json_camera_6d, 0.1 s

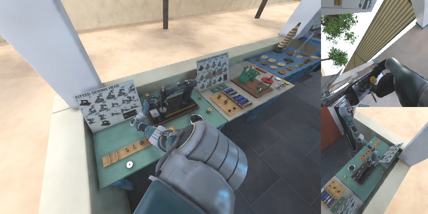R -25 -50 833, 89 -35 29, -23 -89 -38, 18, tips 14 28 123, 24 60 125, 7 62 125, -10 43 56, -22 41 51. Base. Head -57 50. Camera 797, 0 -64 -77
{"arm": {"position": [-0.025, -0.050, 0.833], "rotation": [-0.394, -0.270, 0.879, -0.234, -0.895, -0.380], "gripper": 0.018, "thumb": [0.014, 0.028, 0.123], "index": [0.024, 0.060, 0.125], "middle": [0.007, 0.062, 0.125], "ring": [-0.010, 0.043, 0.056], "little": [-0.022, 0.041, 0.051]}, "base": [0.000, 0.000, 0.000], "head": [-0.990, 0.875]}

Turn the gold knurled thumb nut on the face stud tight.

{"arm": {"position": [-0.025, -0.046, 0.833], "rotation": [-0.363, -0.189, 0.912, -0.267, -0.917, -0.296], "gripper": 0.004, "thumb": [0.014, 0.030, 0.123], "index": [0.024, 0.059, 0.125], "middle": [0.006, 0.060, 0.124], "ring": [-0.010, 0.043, 0.056], "little": [-0.021, 0.041, 0.051]}, "base": [0.000, 0.000, 0.000], "head": [-0.990, 0.875]}
